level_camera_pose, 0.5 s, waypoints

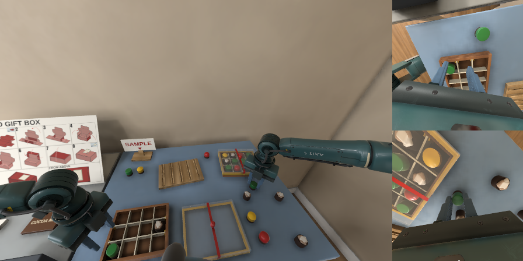R 245 489 338, 0 100 0, 80 0 -60, 26. L -265 451 146, 9 100 -4, 24 2 97, 44. Base. Camera 520, 0 55 83, 100 0 0
R561622334500600500580500440026 L434613286509600496524502597044 B500500500

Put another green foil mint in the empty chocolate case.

R551610332500600500580500441022 L429613290507600497500503600044
